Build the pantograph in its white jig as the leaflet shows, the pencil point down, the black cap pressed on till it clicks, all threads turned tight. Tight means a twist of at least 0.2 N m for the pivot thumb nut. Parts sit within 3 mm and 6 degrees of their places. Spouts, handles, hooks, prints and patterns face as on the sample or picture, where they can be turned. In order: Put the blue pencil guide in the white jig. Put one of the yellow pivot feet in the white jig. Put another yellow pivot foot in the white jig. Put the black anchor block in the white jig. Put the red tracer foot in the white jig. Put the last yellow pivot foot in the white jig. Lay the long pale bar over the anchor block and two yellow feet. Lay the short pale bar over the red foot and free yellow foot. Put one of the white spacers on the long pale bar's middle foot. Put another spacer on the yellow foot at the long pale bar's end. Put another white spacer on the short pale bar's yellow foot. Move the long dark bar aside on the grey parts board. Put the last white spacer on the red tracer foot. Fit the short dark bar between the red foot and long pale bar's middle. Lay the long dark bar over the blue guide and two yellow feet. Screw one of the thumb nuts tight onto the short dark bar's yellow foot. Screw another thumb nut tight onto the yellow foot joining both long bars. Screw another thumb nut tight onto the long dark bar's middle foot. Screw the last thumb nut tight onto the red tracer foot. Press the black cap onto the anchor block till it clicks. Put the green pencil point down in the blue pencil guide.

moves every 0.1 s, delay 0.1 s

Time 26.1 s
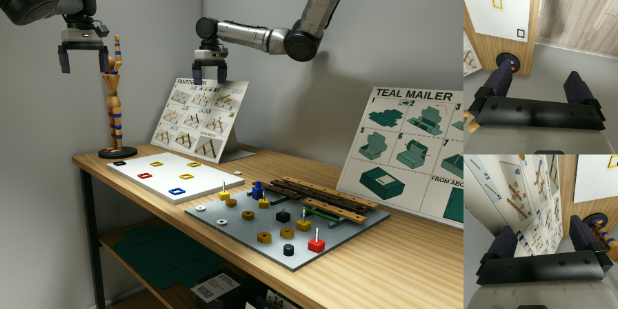C515 R478524570500600500426500433094e553489540 L397512505500600500426500433094e405472424

hold
R499498499 L502502499
R497495497501499502500 L505505497
R493489494502497504500 L511511493
R490484491503495505500 L517517489
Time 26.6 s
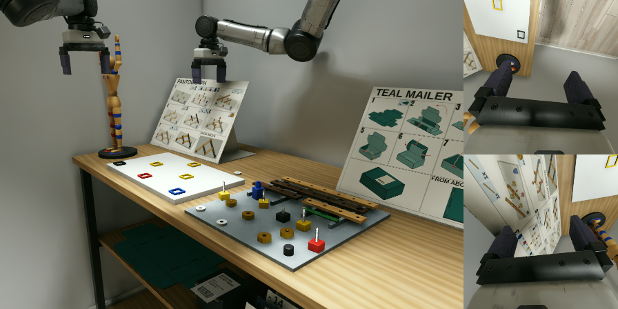C515 R477522569498600501426499432094e554489540 L398513504500600500426500433094e405472423

R487479487504494506500 L522523486
R486475484504493507500 L527528483
R486473482505492508500 L530531480
R487471480505491509500 L531531480
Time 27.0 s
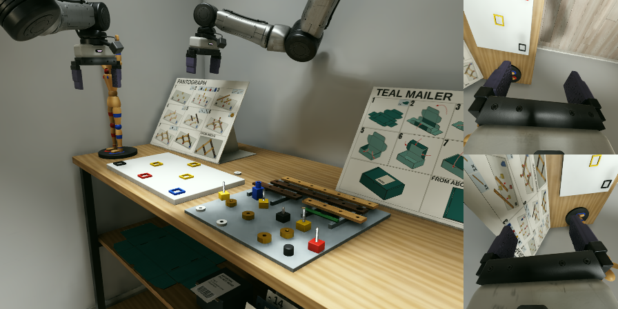C515 R472513563488599506433496425094e553489540 L409524498500600500426500433094e407479418

R488471479505491509500 L530530481
R489472479505492509500 L530530481
R492475480504493508500 L528528482
R494478482503493506500 L524525484
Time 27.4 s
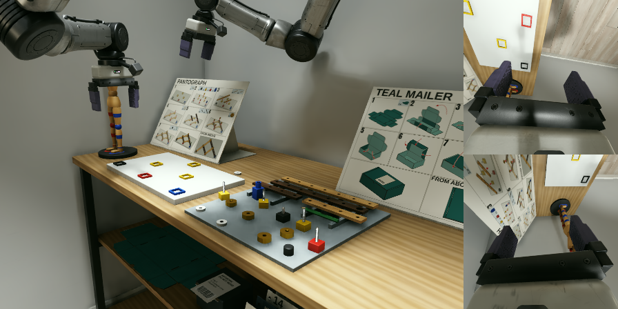C515 R467500554473596511444494417094e554489540 L422537490500600500426500433094e412487410

R496483486503495505500 L518518489
R497488491502497504500 L512512493
R499494495501498502500 L506506497
hold
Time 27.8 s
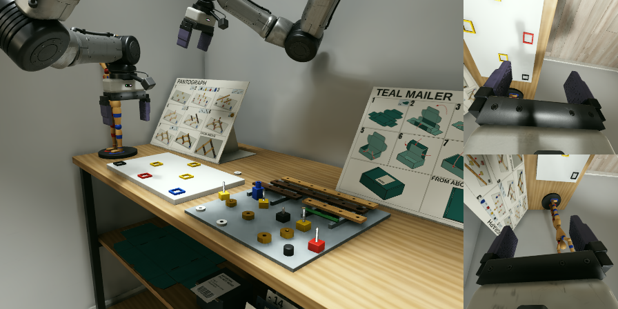C515 R466494549466593512450493414094e553489540 L429544486500600500426500433094e415492406

hold
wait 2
R499500500
R498500499 L499500499 B500500499
R497500498 L498500497500499500500 B500500497
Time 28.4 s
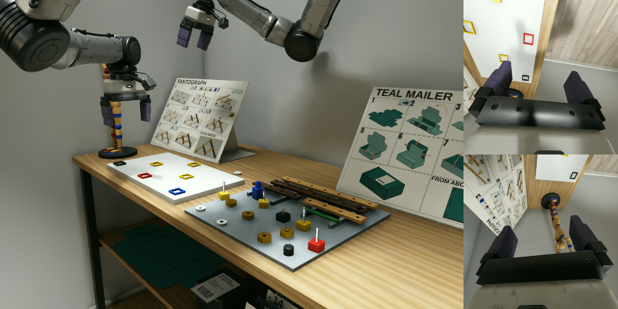C515 R466494548466593512451493413094e553489540 L429544486500600500426500433094e416492406

R496500498500499500500 L498500496 B500500495
R495500498 L498500496500499500500 B500500494
R494500497500498500500 L497500496500499500500 B500500493
R493500496500498500500 L496500494500498500500 B500500492
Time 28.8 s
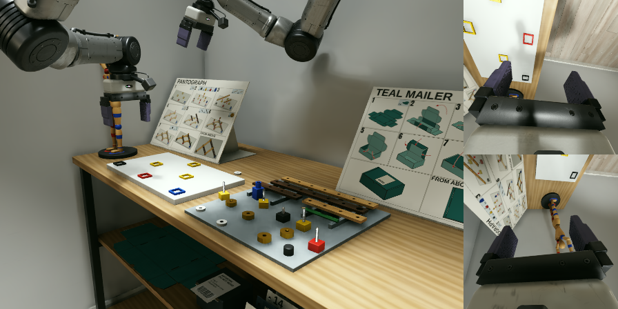C515 R466493548466593512450493413094e553489540 L429544486500600500426500433094e415492406

R492500495500498500500 L496500492500498500500 B500500491
R491500495500498500500 L496501492500498500500e495496492 B500500489
R489500495500497500500 L495500492500498500500 B500500488
R488500495500497500500 L494499491500497500500 B500500487
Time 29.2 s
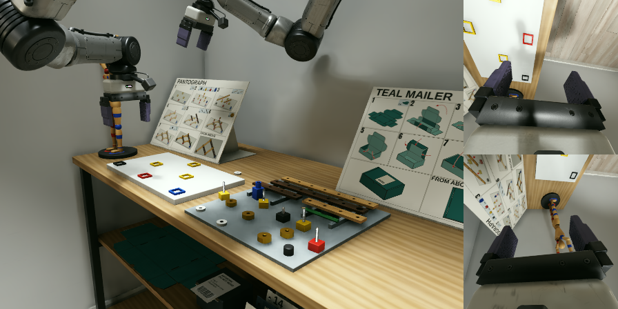C515 R466494548466593512451493413094e553489539 L429544486500600500426500433094e413491406

R487500493500497500500 L493500489500497500500 B500500486
R487500492500497500500 L493501489500497500500 B500500484
R486500492500497500500 L493500488500497500500 B500500483
R485500493500497500500 L493500488500496500500 B500500482
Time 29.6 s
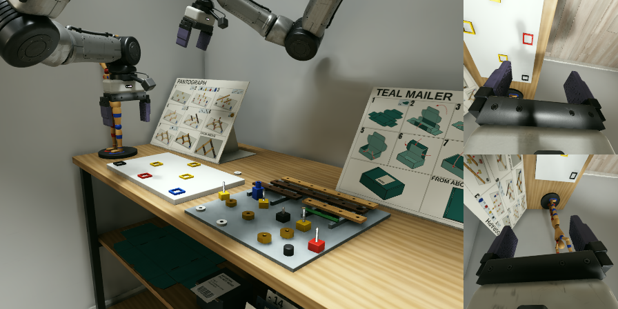C515 R466494548466593512451493413094e553488537 L429544486500600500426500433094e411490406

R484500492500496500500 L492500487500496500500 B500500482
R483500491500496500500 L491500486500496500500 B500500481
R482500491500496500500 L491500485500496500500 B500500480
R482500491500496501500 L491500485500496500500 B500500479
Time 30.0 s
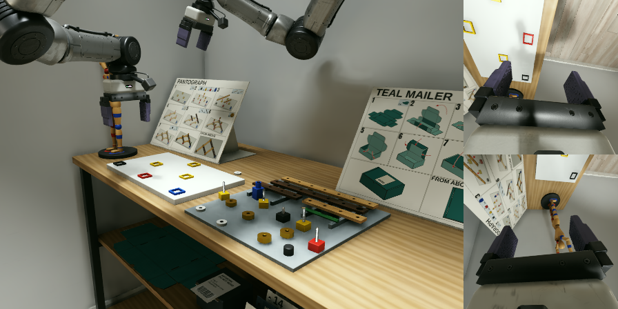C515 R465494548466593512451494413094e553487535 L429544486500600500426500433094e408489407

R482500490500495500500 L491500485500496500500 B500500478
R481500490500495500500 L491500484500495500500 B500500477
R480500490500496500500 L490500483500495500500 B500500477
R479500489500495500500 L490500483500495500500 B500500476
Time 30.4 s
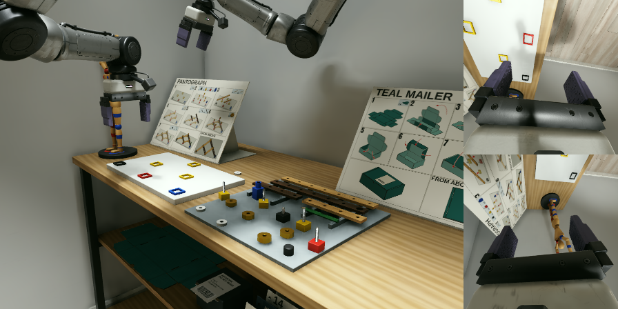C515 R465494548466593512451493413094e554486532 L429544486500600500426500433094e405487408

R479500489500495500500 L489500483499495500500 B500500476
R479499489500495500500 L489500483500495500500 B500500476
R479499489500495500500 L490500483500495500500 B500500475
R479500489500495500500 L490500482500495500500 B500500475
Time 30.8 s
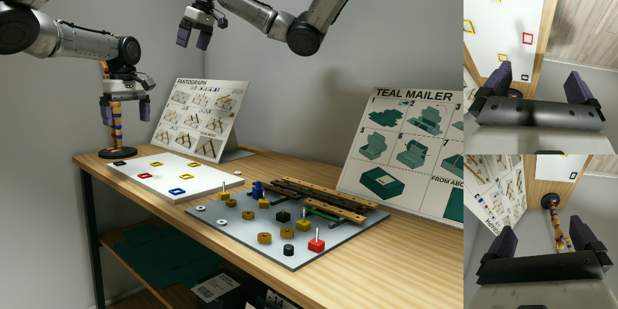C515 R465493548466593512451493413094e554485529 L429544486500600500426500433094e401484410

R479500489500495500500 L490500483500495500500 B500500475
R479500489500495500500 L489500482500495500500 B500500475
R479500488500495501500 L489500482500495500500 B500500475
R479500488500495501500 L490500482500495500500 B500500475
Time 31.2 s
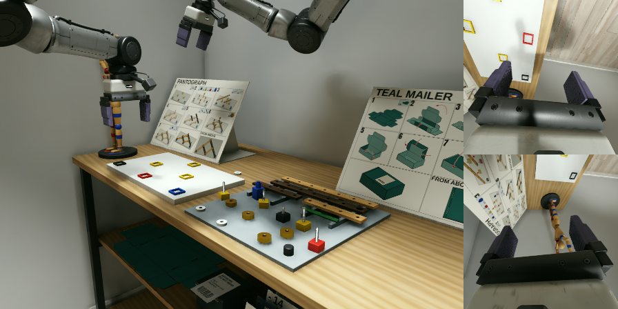C515 R465494548466593512451493413094e554483526 L429544486500600500426500433094e397481412

R479500489500495500500 L490500483500496500500 B500500476
R479500490500495500500 L489500483500496500500 B500500476
R479500490500496500500 L489500483500495500500 B500500476
R480500489500496500500 L490500483500495500500 B500500476
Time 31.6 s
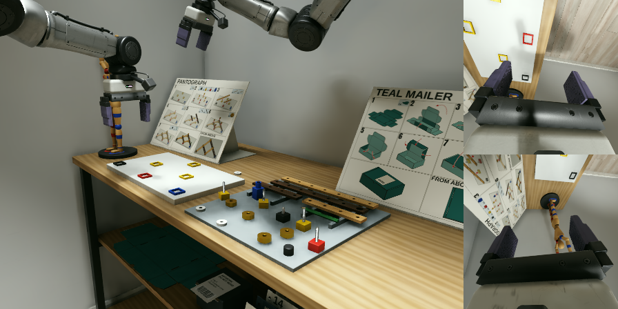C515 R465494548466593512451493413094e554481522 L429544486500600500426500433094e394476415

R480500489500495500500 L491500484500495499500 B500500477
R481500490500495500500 L490500484500495500500 B500500477
R481500490500496500500 L490500484500496500500 B500500478
R482500491500496500500 L491500484500496500500 B500500479
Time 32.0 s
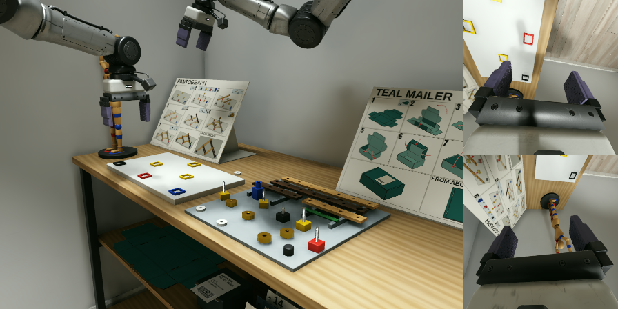C515 R465494548466593512451493413094e554480519 L429544486500600500426500433094e390471419

R482499491500496500500 L492500486500496500500 B500500480
R483499491500496500500 L492500487500496500500 B500500480
R485500492500496500500 L492500487499496500500 B500500481
R485500492500496500500 L492500487500496500500 B500500482
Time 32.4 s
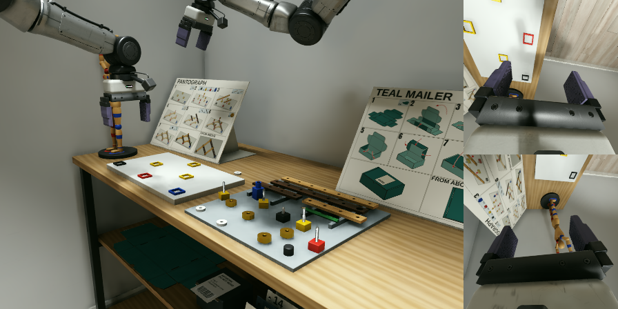C515 R465493548466593512451493413094e553478516 L429544486500600500426500433094e387466423

R486500492500497500500 L493500488500497500500 B500500483
R486500493500497500500 L493500489500497500500 B500500484
R488500494500497500500 L494500490500497500500 B500500485
R489500494500497500500 L494500490500498500500 B500500487
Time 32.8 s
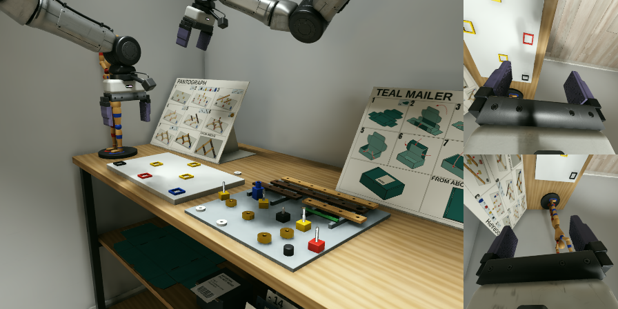C515 R466494548466593512451493413094e553476514 L429544486500600500426500433094e385461427

R489500494500498500500 L495500491500498500500 B500500488
R490500495500498500500 L495500492500498500500 B500500489
R492500496500498500500 L496500494500498500500 B500500490
R493500497500498500500 L496500494500498500500 B500500492
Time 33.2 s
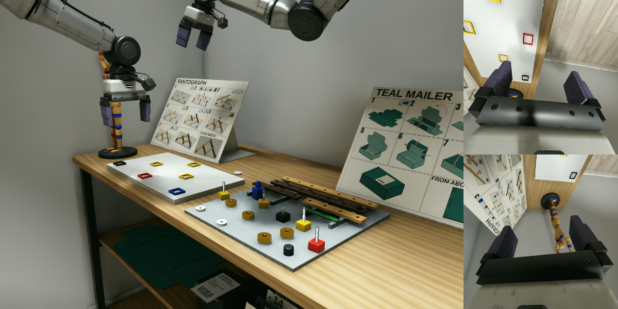C515 R465494548466593512451493413094e553475512 L429544486500600500426500433094e384457431

R494500497 L497500495 B500500493
R495500497500499500500 L498500496500499500500 B500500494
R496500498 L498500497 B500500495
hold
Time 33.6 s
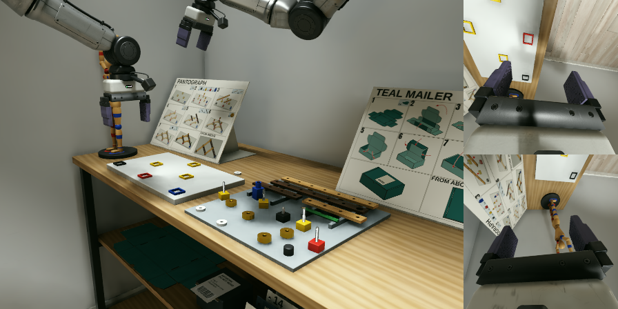C515 R466494548466593512451493413094e553474511 L429544486500600500426500433094e383455433

L499500499 B500500498
R499500500 L500500499
hold
L500500500500499500500
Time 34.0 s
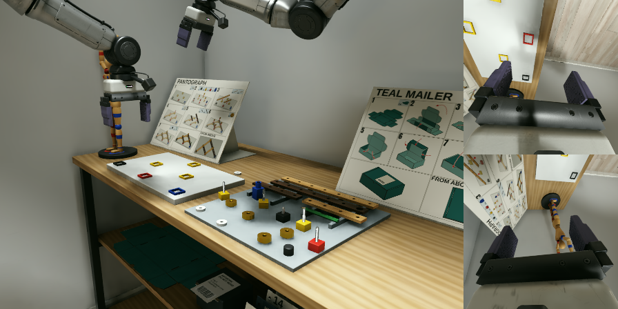C515 R466494548466593512450493414094e553474511 L429544486500600500425500434094e383454434

hold
L500500500
hold
hold
hold
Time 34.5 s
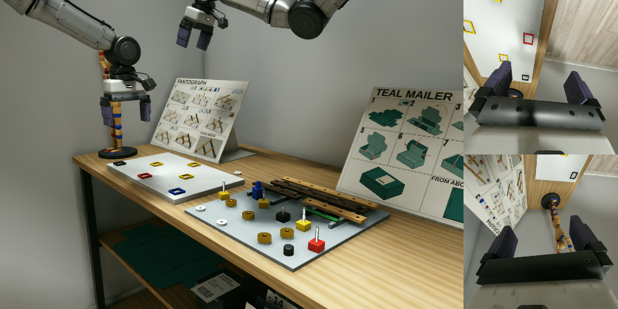C515 R466494548466593512450493413094e553474511 L429544486500600500426500433094e383454434

R500499499 L505502498500502500500
R499498499 L510505496500505500460
R498496498501499501500 L520509492500509500460
R498495498 L529513489500514500460
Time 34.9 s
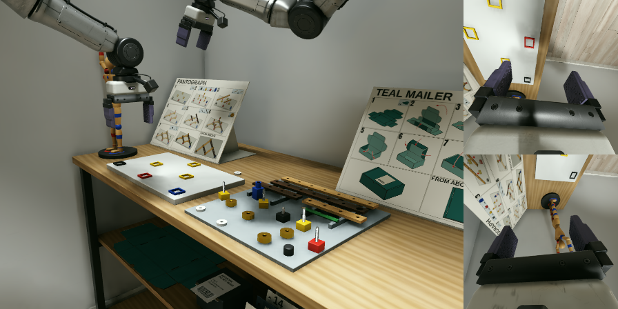C515 R465493548466593512450493413094e552474511 L432545485500600500422500437094e384456434

R499496498501499501500 L541518485500519500460
R499497498 L549521482500523500460
L554522480500525500460
L556522479500527500500
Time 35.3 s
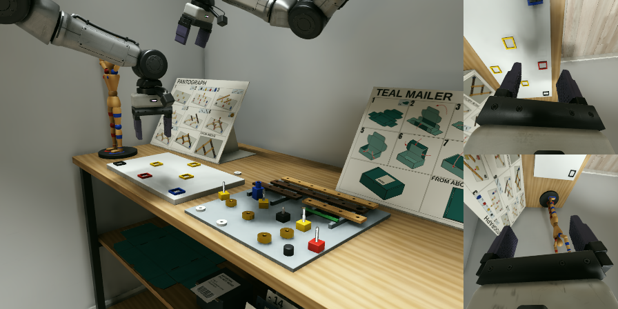C515 R465491547465593513452494413094e552474511 L450553479500600500407500463059e390470434

L557521479500527500500
R500500500 L558518479500527500500
L558515478500528500500e536537509
L558513477500528500500e538534511
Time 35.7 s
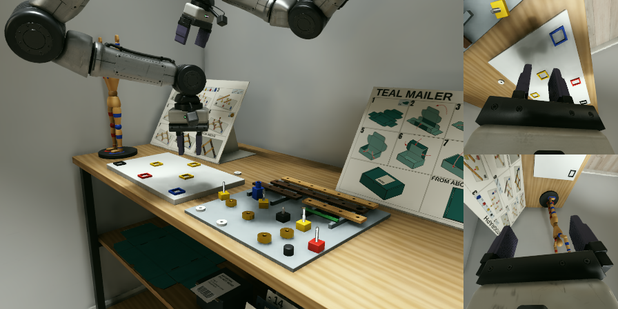C515 R465491547465593513452494413094e552474511 L476562470500600500400500503033e404489436

L558511478500527500500e541533511
L558510478499527500500
L553511480499525500500
L545512483500521500500
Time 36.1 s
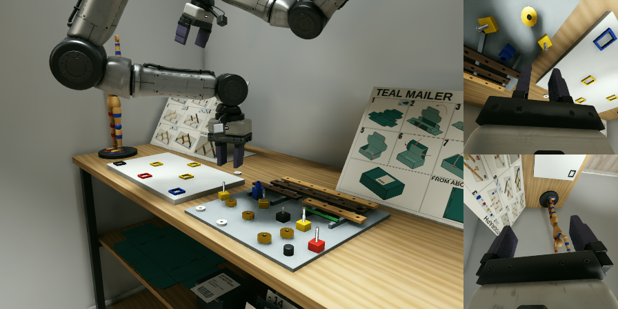C515 R465491547465593513452494413094e552474511 L501567461500600500410500543033e421504441

L534512487500516500500
L524510491500512499500
L513508495500507499500
L504506497
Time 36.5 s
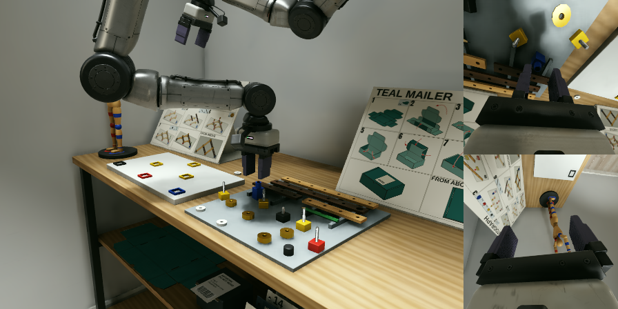C515 R465491547465593513452494413094e552474511 L515572457500600500421500562033e435511444

L501503499
hold
hold
hold
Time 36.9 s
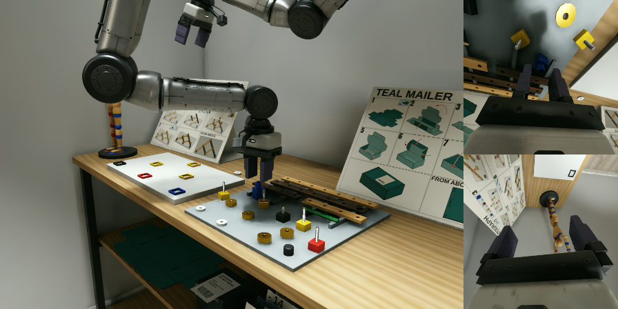C515 R465491547465593513452494413094e552474511 L515573457500600500422500563033e436511444

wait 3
L500500500500502500500
L500500500500504500500
L500500500500508501500
L499500500500511501500
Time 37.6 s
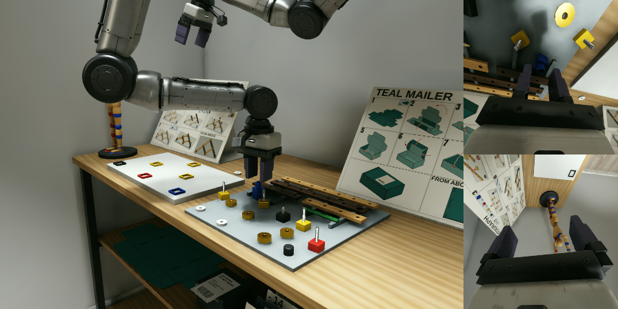C515 R465491547465593513452494413094e552474511 L515573456500600500424500565033e436511444

L500500500500514500500
L500501500499516500500e499497515
L500505500499515500500
L500509501500513500500
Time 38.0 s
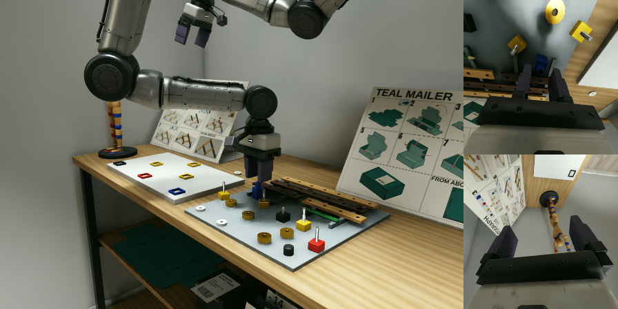C515 R465491547465593513452494413094e552474511 L515573456500600500438500579033e436510449

L500514499500509500500
L500517499500505500500
L500516500
L499513500
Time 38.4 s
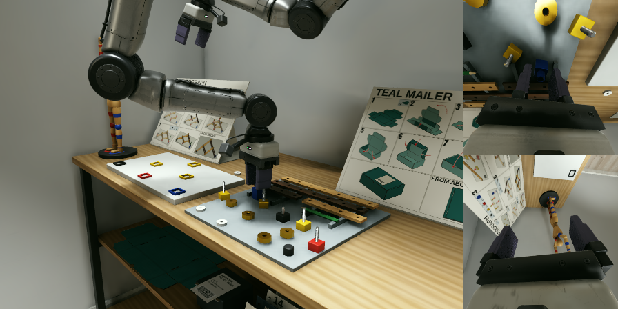C515 R465491547465593513452494413094e552474511 L515579456500600500450500587033e437510451

L500509500
L500505500
hold
hold
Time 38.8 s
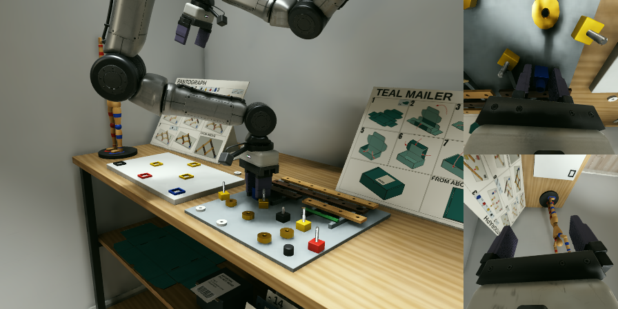C515 R465491547465593513452494413094e552474511 L515583456500600500450500587033e438511451

L500500500500500500467
hold
hold
hold
hold
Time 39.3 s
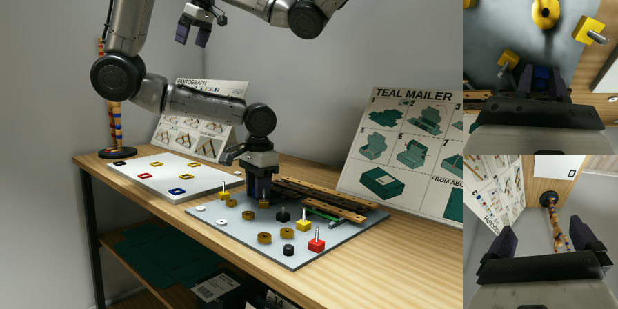C515 R465491547465593513452494413094e552474511 L515583456500600500450500587025e438511451

hold
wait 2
L500497500
L500493500
L500487500
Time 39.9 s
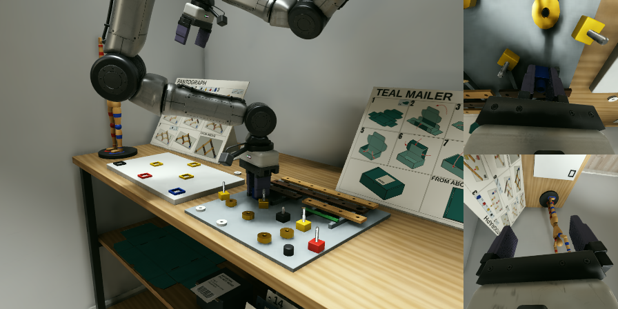C515 R465491547465593513452494413094e552474511 L515583456500600500450500587022e438511451

L499483500
L494479501499499500500
L487478502
L476481503498498501500e476488504
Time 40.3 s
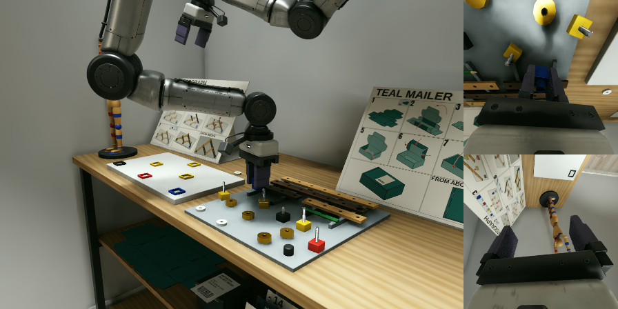C515 R465491547465593513452494413094e552474511 L514575456500600499450500586022e435510451

L466487504497496501500e469483503
L454494506497495501500e461477499
L446500507496494501500e457473496
L441503507495493501500e457469495
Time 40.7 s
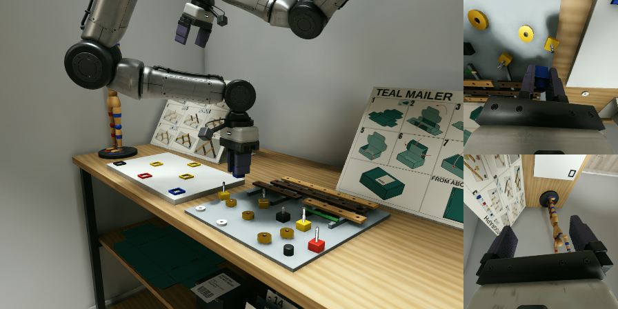C515 R465491547465593513452494413094e552474511 L500569458499600496445503584022e422502451

L442505507495493501500
L447507507496494501500
L455508506497495501500
L467508505498496501500
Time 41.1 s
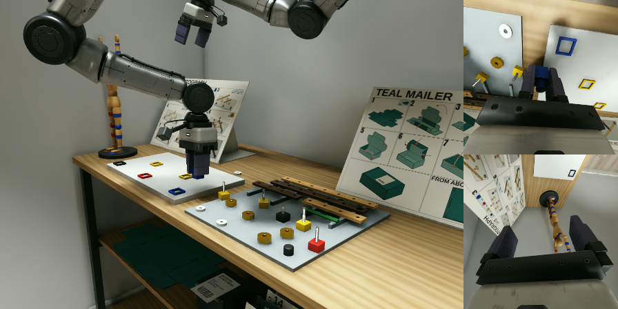C515 R464491547465593513452494413094e552474511 L476571460499599489437508577022e405489448

L477508503498497500500
L487507501
L494505501
hold
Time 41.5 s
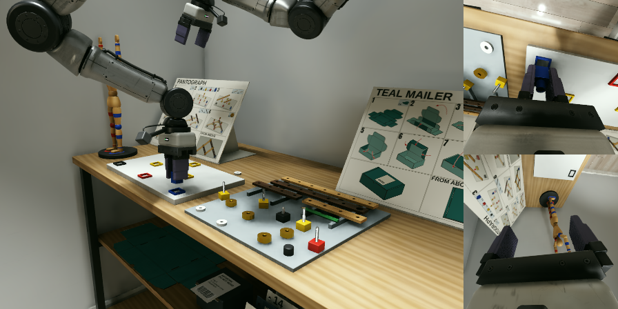C515 R465491547465593513452494413094e552474511 L465575461499599486434510574022e400484446

L501501500
hold
hold
hold
hold
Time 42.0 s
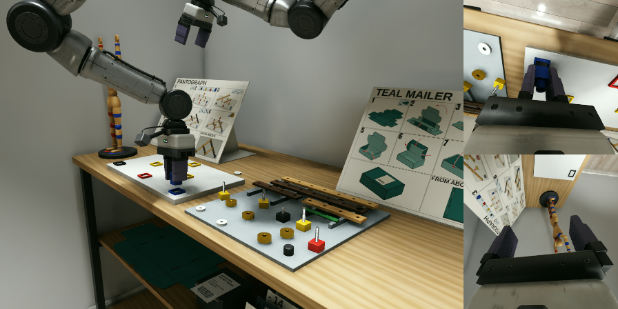C515 R465491547465593513452494413094e552474511 L464575461499599486434510574022e400484446

hold
L500502500
L500505500
L500506499500499500500
L501506499
L500505499
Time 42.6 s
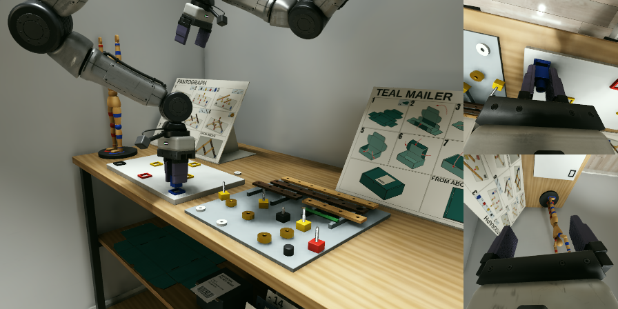C515 R465491547465593513452494413094e552474511 L464577461499599486433510574022e401485446

L500504500
L500503500
L500502500
L500502501
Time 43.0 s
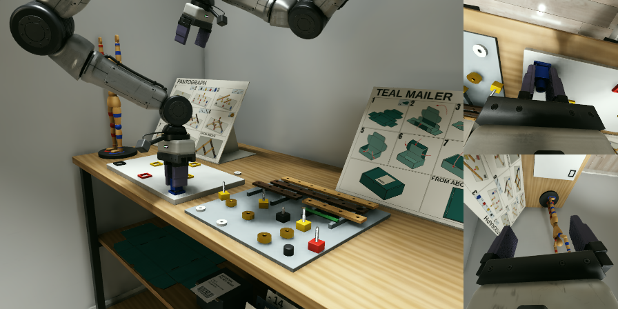C515 R465491547465593513452494413094e552474511 L464579461499599486433510574022e402486446

L501501502
L501501502501500500500
L500502501503500500500
L500502500506500500500
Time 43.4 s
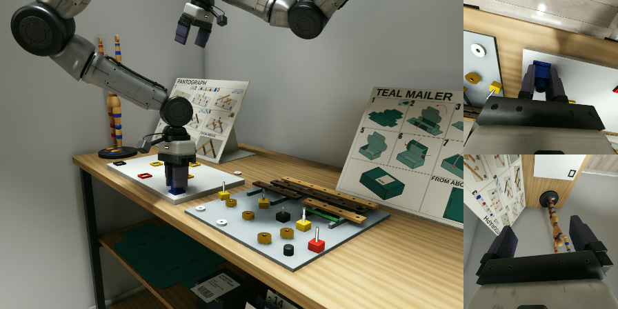C515 R465491547465593513452494413094e552474511 L465580461499599486433510574022e402486446

L500502499508500499500
L500502499508500499500
L500502499506500500500
L500501500504500500500
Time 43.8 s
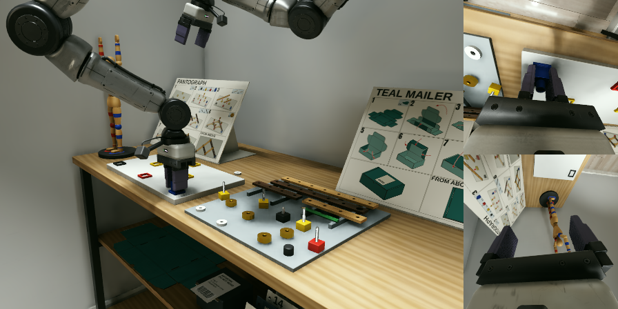C515 R465491547465593513452494413094e552474511 L465581461500600496433503574022e402486443

hold
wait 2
L500500500500500500510
hold
hold
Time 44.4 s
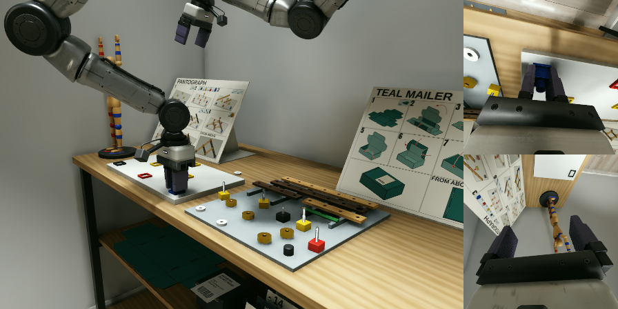C515 R465491547465593513452494413094e552474511 L465581461499600500433500574022e402486442

hold
hold
hold
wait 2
L500497500
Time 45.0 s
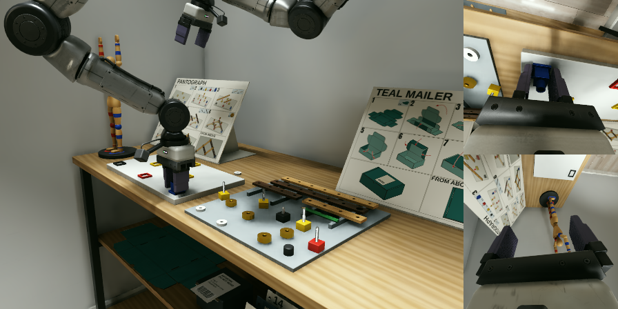C515 R465491547465593513452494413094e552474511 L465581461499600500433500574032e402486442

L500493500
L500487500
L501482500
L507479499500502500500
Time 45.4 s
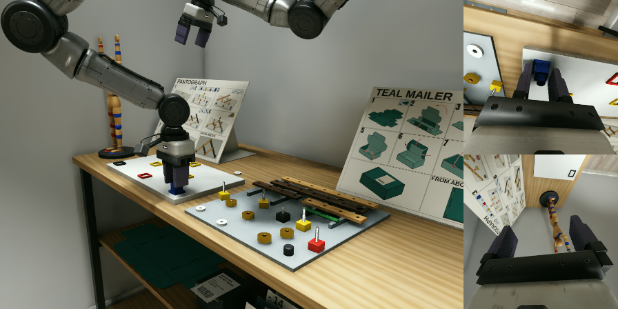C515 R465491547465593513452494413094e552474511 L465577461499600500433500574032e400485442

L515480497500505500500e500499506
L526485494500509500500
L536492493500512500500
L544501491499513500500
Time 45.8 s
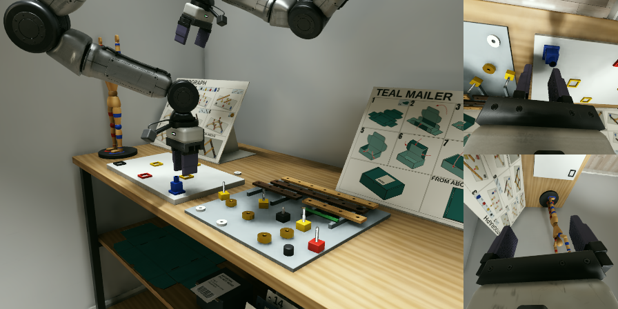C515 R464491547465593513452494413094e552474511 L473569459499600500441500581032e401485444

L546507490500514500500
L540509492500513500500
L530509494500510500500
L517507497500506500500
